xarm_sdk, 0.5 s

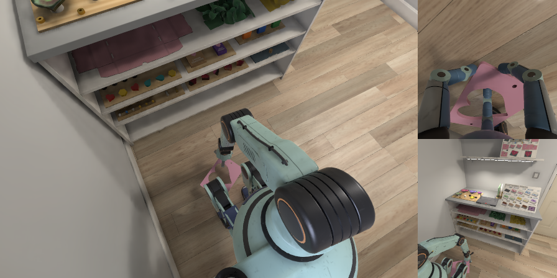R 308 -47 107, -3 1 -100, -88 -48 3, 46, tips 0 -29 145, 27 15 146, -30 17 146. Base. Head -27 69. Camera 49 185 1314, 32 -16 -93, -45 -89 0
arm.set_servo_cartesian([308.3, -47.5, 106.7, 178.5, 1.2, -61.3])
arm.set_gripper_position(278)
arm.move_thumb(0.0, -28.6, 145.1)
arm.move_index(26.7, 14.7, 145.7)
arm.move_middle(-29.8, 17.3, 146.1)
base.move(0.0, 0.0, 0.0)
head.move(-26.8, 68.7)

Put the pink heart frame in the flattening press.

arm.set_servo_cartesian([322.3, -41.8, 115.7, 177.4, 1.4, -50.4])
arm.set_gripper_position(190)
arm.move_thumb(0.0, -4.6, 134.1)
arm.move_index(-6.3, -1.3, 126.7)
arm.move_middle(3.7, -2.2, 127.5)
base.move(0.1, 0.0, 0.0)
head.move(-26.7, 68.7)
